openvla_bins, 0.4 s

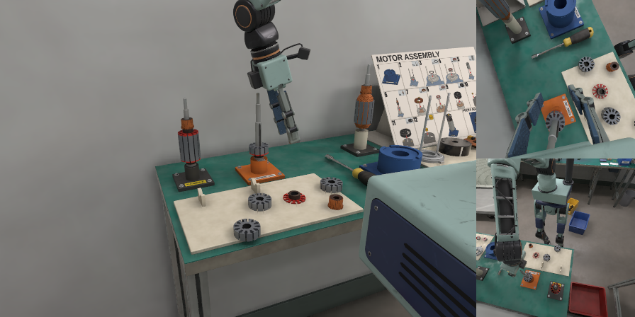R 121 -70 808, 31 85 43, 22 37 -90, 63. Base. Camera 362, -4 -92 -38

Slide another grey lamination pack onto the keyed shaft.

174 168 92 122 128 167 116 128 128 128
